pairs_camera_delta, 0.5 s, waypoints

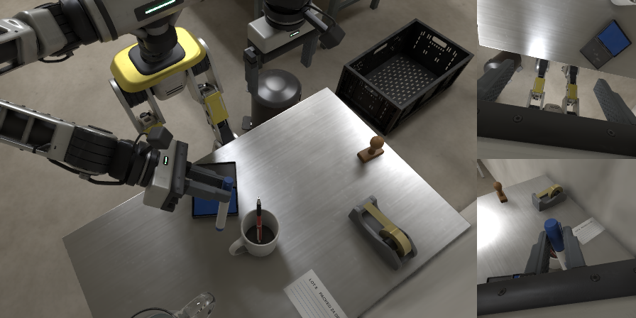R -27 50 565, 89 30 34, 4 70 -71, 19. L 76 -156 617, 4 49 87, -84 49 -24, 110. Camera 759, -4 -49 -87

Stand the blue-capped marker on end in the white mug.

R: position x=+31 y=+14 z=-5 rotation rx=+12.1 ry=+16.7 rz=+6.9 grip=-19 | L: position x=+0 y=+0 z=+0
